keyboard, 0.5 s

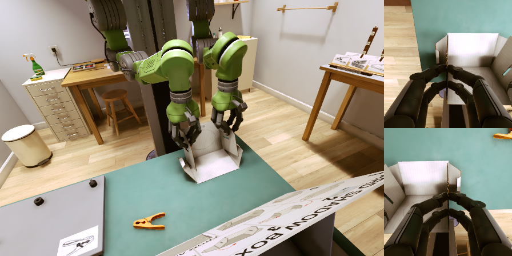R -45 358 452, -1 100 0, -93 -1 -37, 0, tips 18 -5 146, 18 7 146, -18 6 146, -18 -5 145. L 93 356 504, 1 100 2, -94 2 -35, 0, tips 18 4 146, 18 -8 146, -18 -7 146, -18 5 145. Base. Camera 467, -4 56 83, 100 7 0

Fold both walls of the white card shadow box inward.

R> d12 f17 s28 i16 q1 j6 L> d10 f17 s27 i16 j7
